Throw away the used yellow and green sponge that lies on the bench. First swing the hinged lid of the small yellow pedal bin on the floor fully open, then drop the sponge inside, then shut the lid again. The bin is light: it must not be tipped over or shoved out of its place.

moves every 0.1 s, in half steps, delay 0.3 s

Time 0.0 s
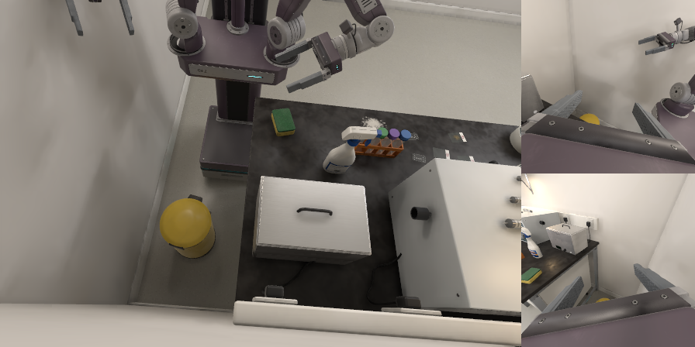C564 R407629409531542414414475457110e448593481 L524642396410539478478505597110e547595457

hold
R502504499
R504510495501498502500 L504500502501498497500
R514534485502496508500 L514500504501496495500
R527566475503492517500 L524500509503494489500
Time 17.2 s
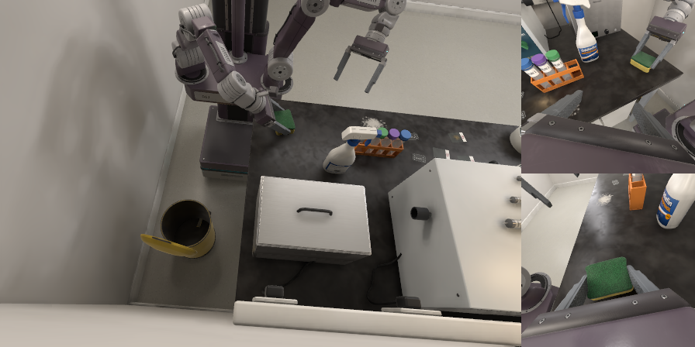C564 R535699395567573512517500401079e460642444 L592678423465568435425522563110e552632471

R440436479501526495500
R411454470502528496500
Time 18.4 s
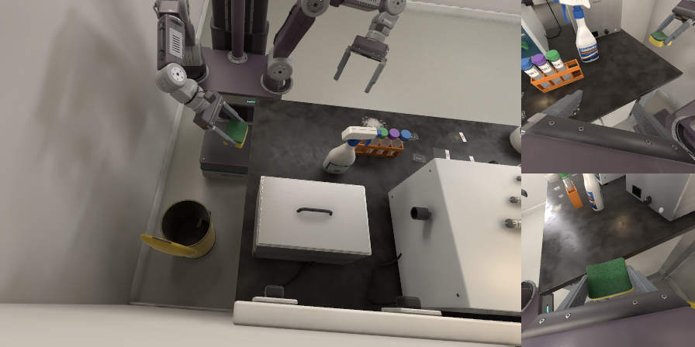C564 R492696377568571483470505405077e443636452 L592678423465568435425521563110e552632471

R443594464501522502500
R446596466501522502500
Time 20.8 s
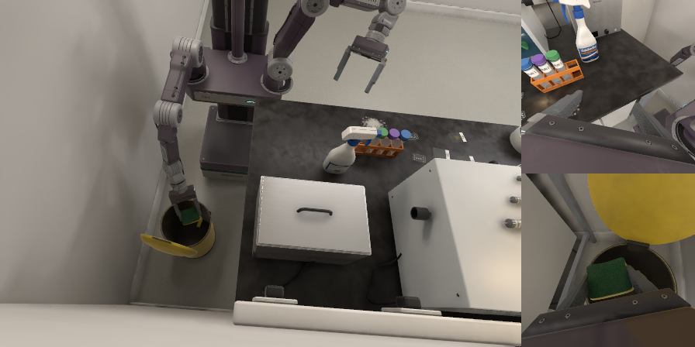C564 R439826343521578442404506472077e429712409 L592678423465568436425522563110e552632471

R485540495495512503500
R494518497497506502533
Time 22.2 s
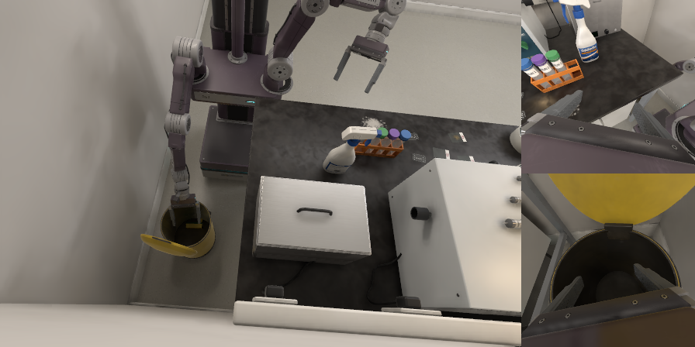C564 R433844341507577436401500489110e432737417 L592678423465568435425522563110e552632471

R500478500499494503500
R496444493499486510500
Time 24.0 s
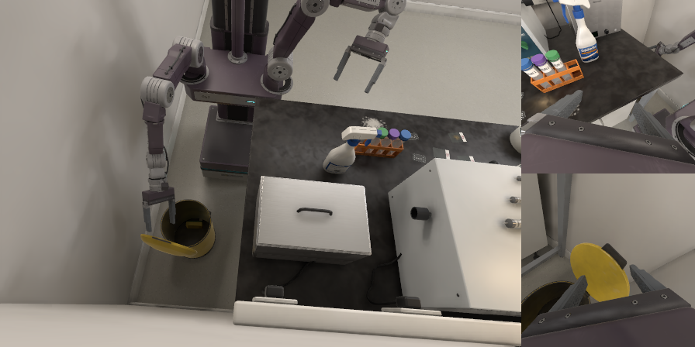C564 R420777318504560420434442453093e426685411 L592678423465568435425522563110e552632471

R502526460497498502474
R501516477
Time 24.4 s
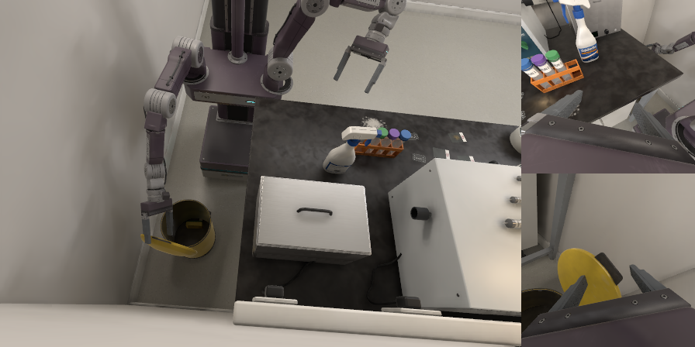C564 R420780306506554416442433453093e425701409 L592678423465568436425522563110e552632471

hold
hold
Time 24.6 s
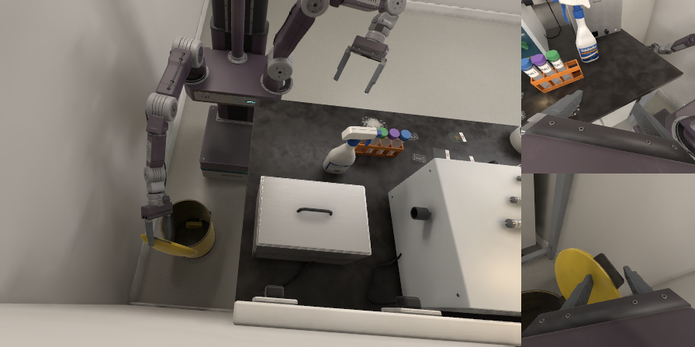C564 R420781305506553416442433453067e426703409 L592678423465568436425522563110e552632471

hold
hold
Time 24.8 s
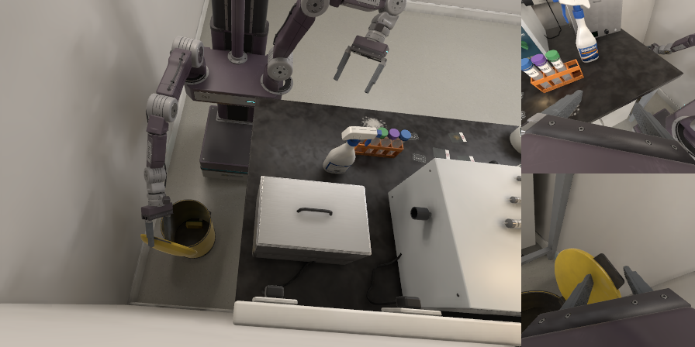C564 R420781304506554416442433453067e426703409 L592678423465568436425522563110e552632471

hold
R501498506
R503500514501496502500
R512504537501486506500
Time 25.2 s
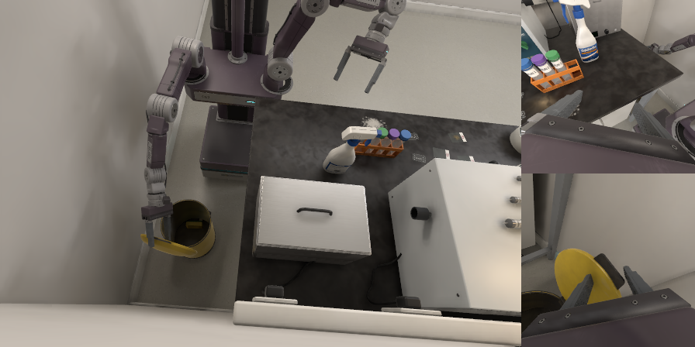C564 R420781304506553416442433453067e426704409 L592678423465568436425522563110e552632471

R522510563503478510500
R531518591506472510500
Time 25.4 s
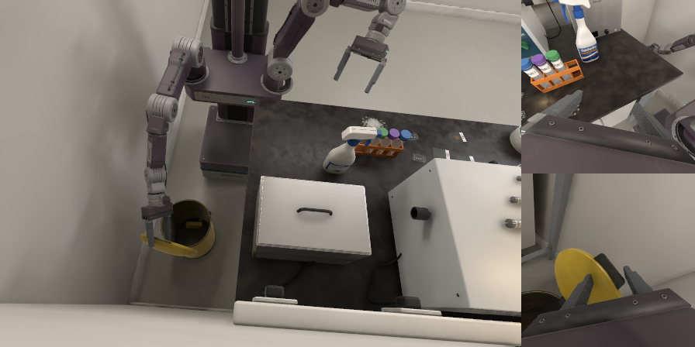C564 R420781305506553416442433453067e426702409 L592678423465568436425522563110e552632471

R537526605509466511500
R537534610510464510500
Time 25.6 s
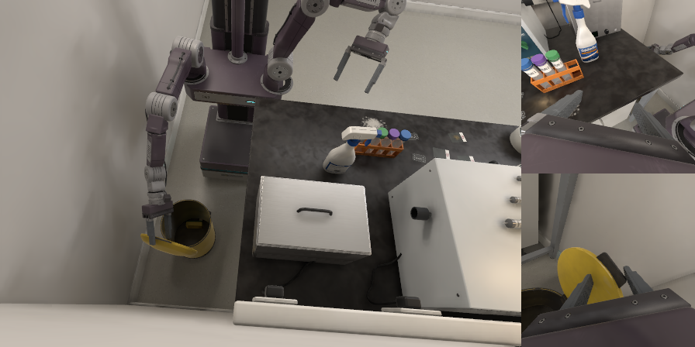C564 R421781309510554416447432450068e424698410 L592678423465568436425522563110e552632471

R535538609508464509500
R535548606508466509500
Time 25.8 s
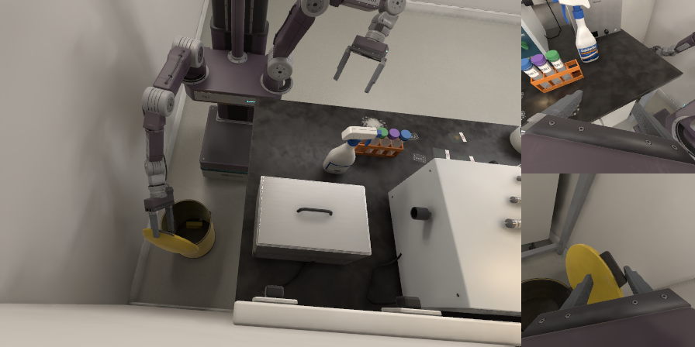C564 R423782316514555418453431446068e423695410 L592678423465568435425522563110e552632471

R534554600506466510500
R531566595504466511500
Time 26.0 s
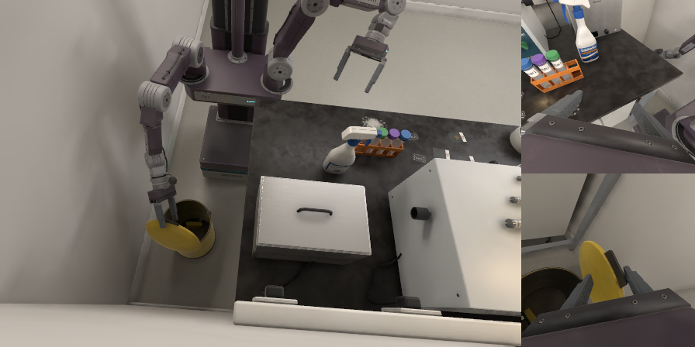C564 R427785327521558421463430439067e421691411 L592678423465568435425522563110e552632471

R530576589502466512508
R530586577503466514500
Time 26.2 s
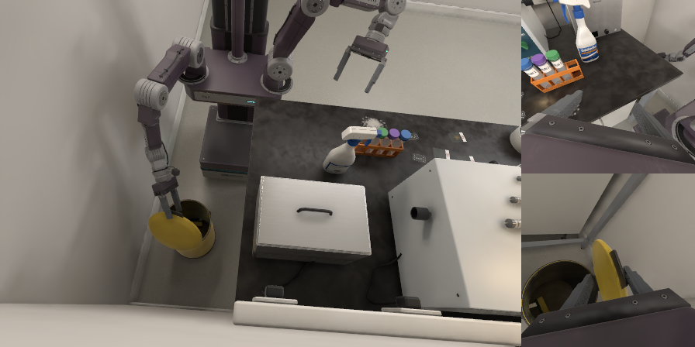C564 R430790338528560425473430433067e419690412 L592678423465568435425522563110e552632471

R528586565502466515516
R523582553498466517500
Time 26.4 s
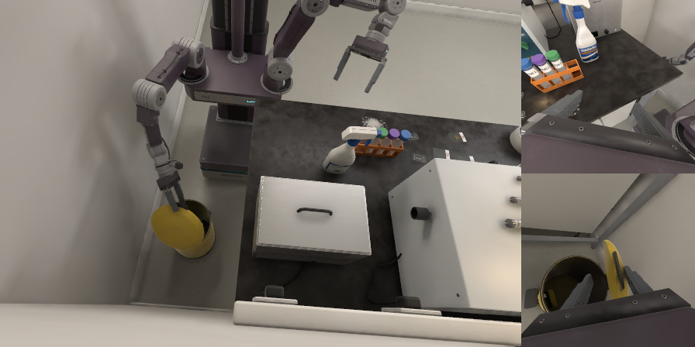C564 R433796348534562429484430431067e416692413 L592678423465568435425522563110e552632471

R520576544496466518500
R517570534496468516500
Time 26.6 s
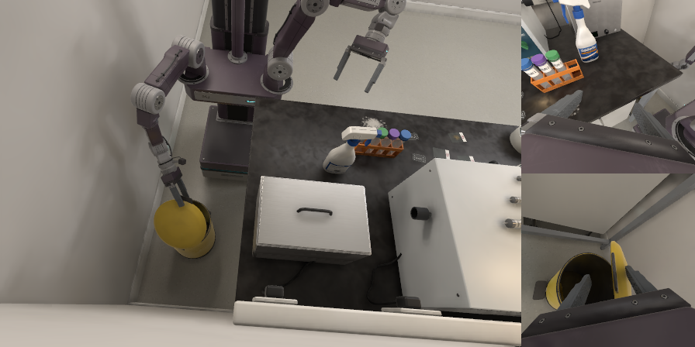C564 R436804356538564434496429429075e414698413 L592678423465568435425522563110e552632471

R515566526494470517500
R514560520493474516500
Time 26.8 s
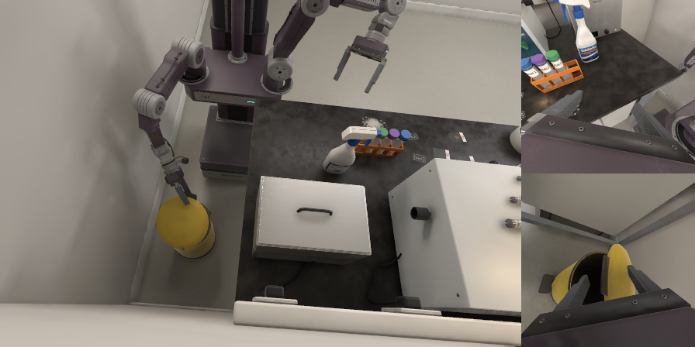C564 R439815363543567439513429431083e413709413 L592678423465568436425522563110e552632471

R514552513494478513503
R509540508494482510500
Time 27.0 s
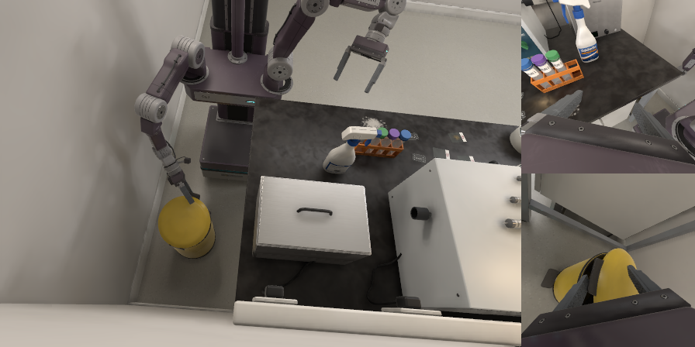C564 R440821366545568442522429433083e413712414 L592678423465568435425522563110e552632471

R507530505496486509500
R505520504497490506500
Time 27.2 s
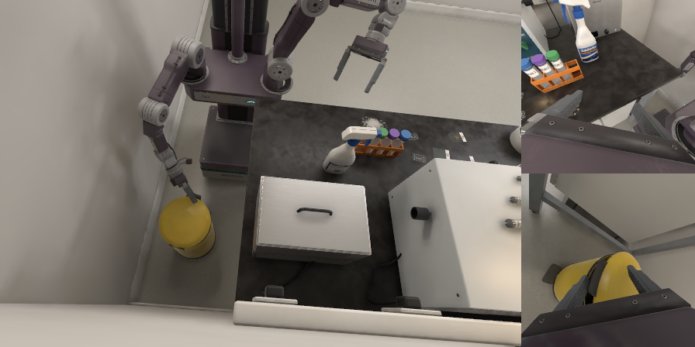C564 R442828368547569445532428438083e414718415 L592678423465568436425522563110e552632471

R504512502498494504500
R501508502499496503500
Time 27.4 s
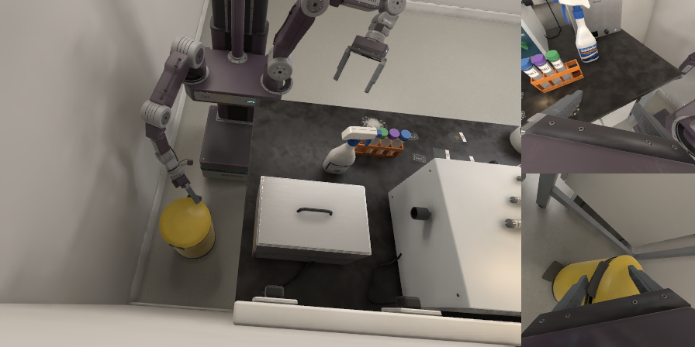C564 R443832369548569447539428442086e414723416 L592678423465568436425522563110e552632471

R503508501499496503500
R503508501499496503500
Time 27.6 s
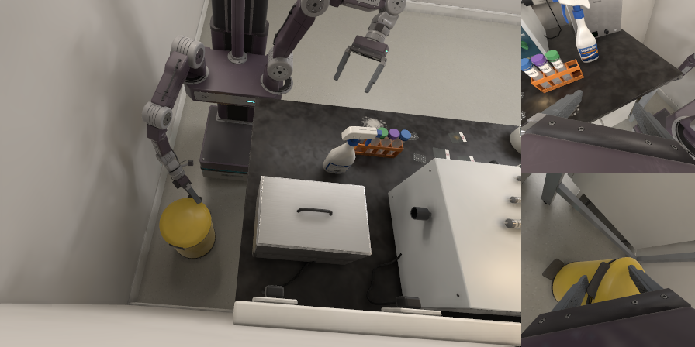C564 R443835369549570448544429445086e415726417 L592678423465568435425522563110e552632471

R503506501497496502500
R501506502497496502500
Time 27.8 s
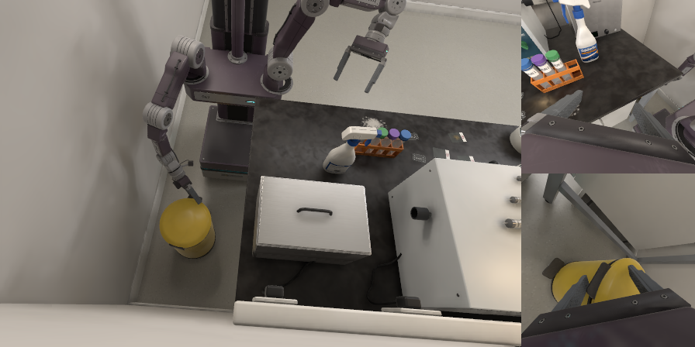C564 R444836370549570448545429446086e415726417 L592678423465568435425522563110e552632471

R501508502498496501500
R501512502499494503500
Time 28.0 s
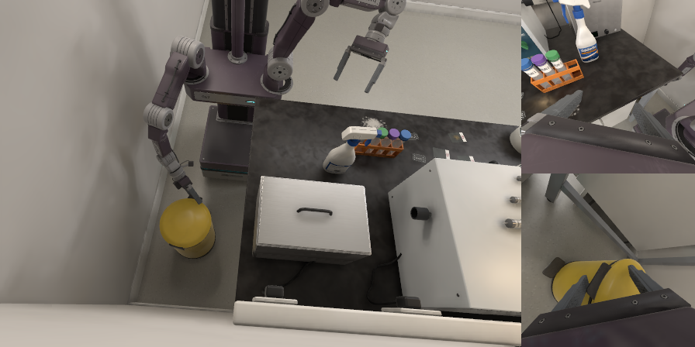C564 R444837370549571449547429447086e415727417 L592678423465568435425522563110e552632471

R502512503498494504500
R501508502
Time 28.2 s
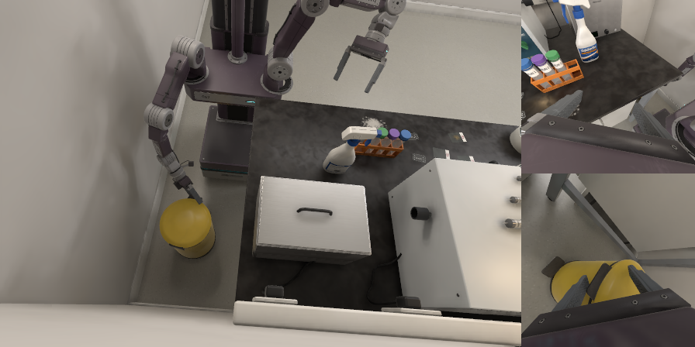C564 R444838370549570448548429449086e416728417 L592678423465568435425522563110e552632471

hold
hold
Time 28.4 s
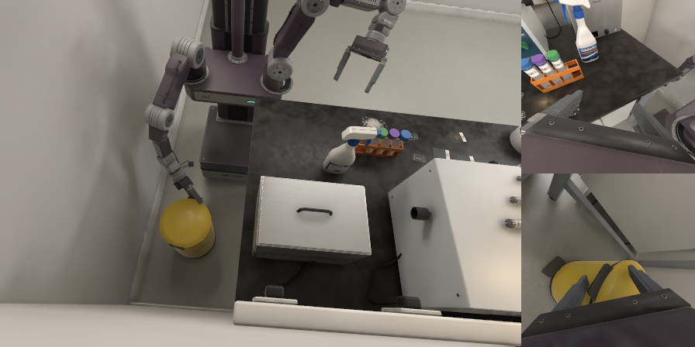C564 R444839370550571449550429450086e416730418 L592678423465568435425522563110e552632471

hold
R496492505
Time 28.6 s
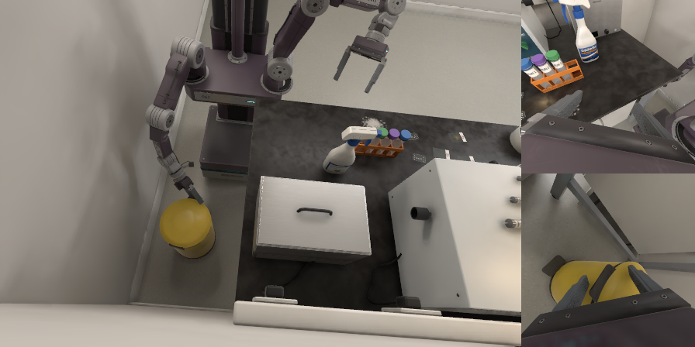C564 R444840370550571449551429451086e416730418 L592678423465568435425522563110e552632471

R491484512500500500524
R479468528
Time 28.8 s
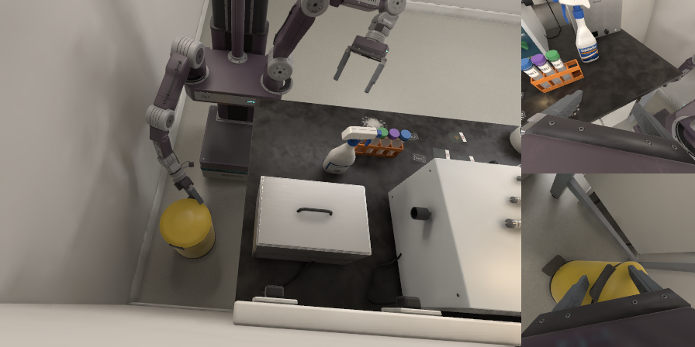C564 R444840370549571449551429451086e416730418 L592678423465568435425522563110e552632471

R468452541
R463442549
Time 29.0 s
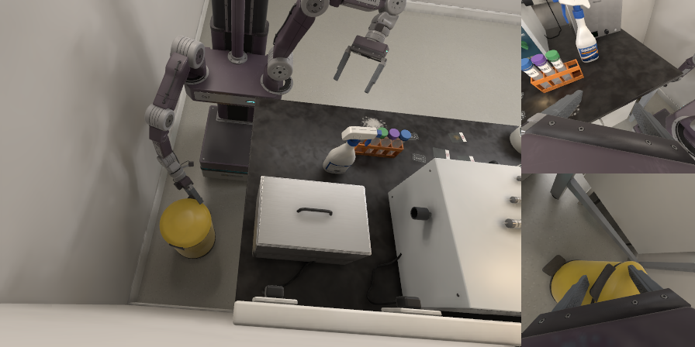C564 R444839371549571449551429451086e416730418 L592678423465568435425522563110e552632471

R461440550
R463444549
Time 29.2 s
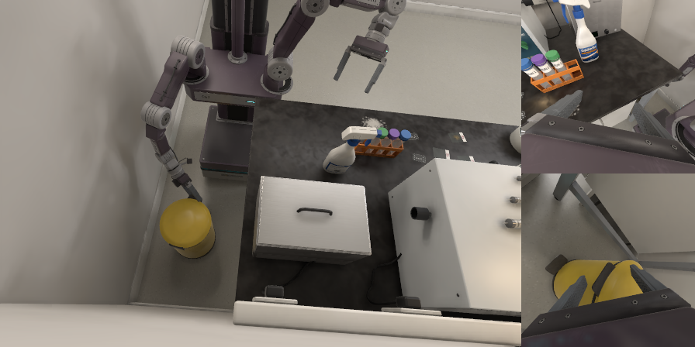C564 R441835374549571449551429451108e413726418 L592678423465568435425522563110e552632471

R466448545
R477462532
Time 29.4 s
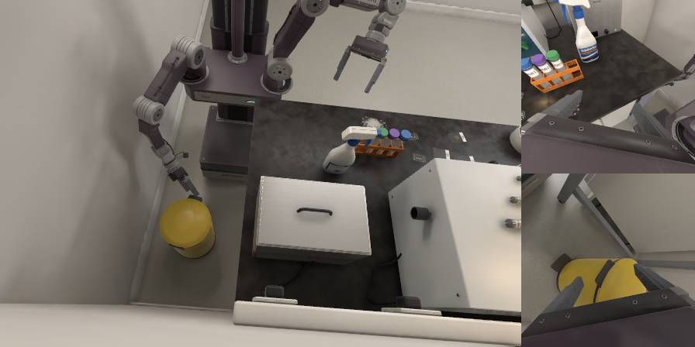C564 R436828380549571449551429451110e405716419 L592678423465568435425522563110e552632471

R489480518
R497492506
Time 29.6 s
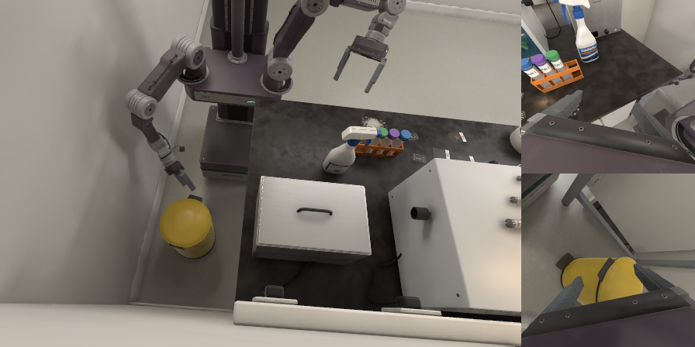C564 R433824384549571449551429451110e402713420 L592678423465568435425522563110e552632471

hold
hold
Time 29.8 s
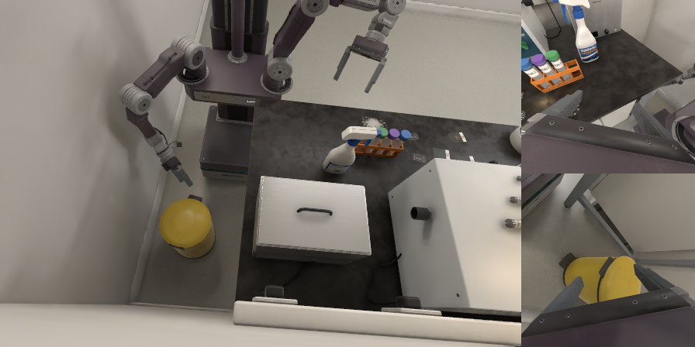C564 R431820387549571449551429451110e398709422 L592678423465568435425522563110e552632471

hold
hold
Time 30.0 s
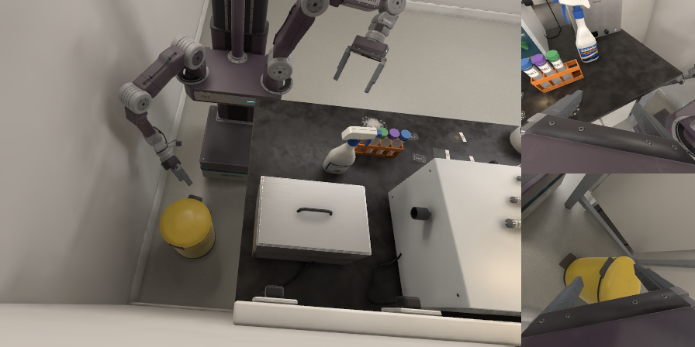C564 R431820387549571449551429451110e398708422 L592678423465568435425522563110e552632471

hold
hold
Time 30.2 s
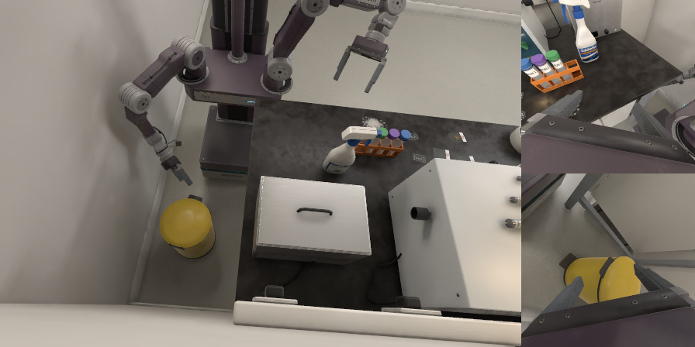C564 R431820387549571449551429451110e398708422 L592678423465568435425522563110e552632471

hold
hold
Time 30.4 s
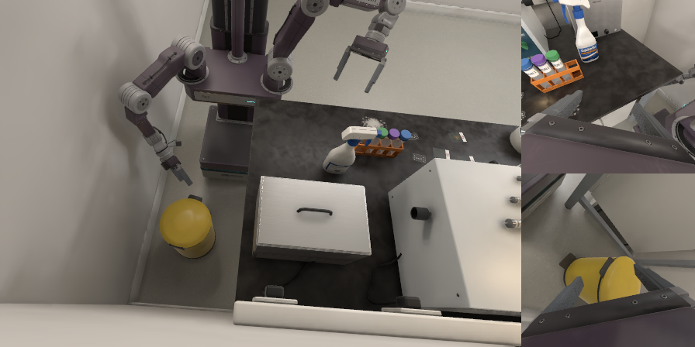C564 R431820387549571449551429451110e398708422 L592678423465568435425522563110e552632471

hold
hold
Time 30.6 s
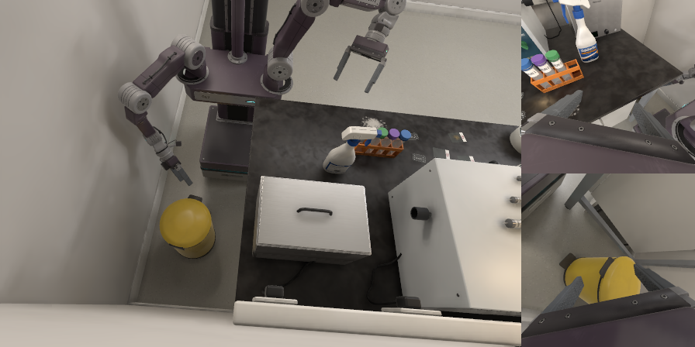C564 R431820387549571449551429451110e398708422 L592678423465568435425522563110e552632471

hold
hold
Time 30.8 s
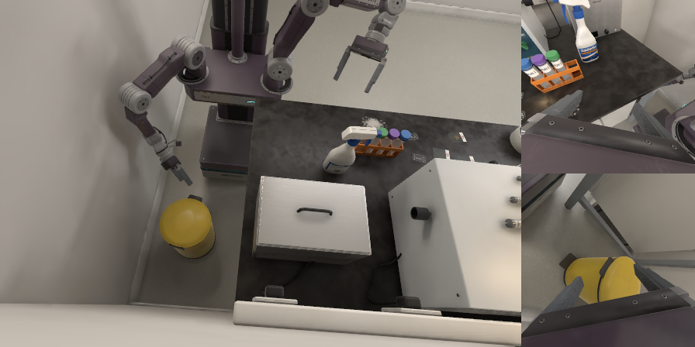C564 R431820387549571449551429451110e398708422 L592678423465568435425522563110e552632471

done
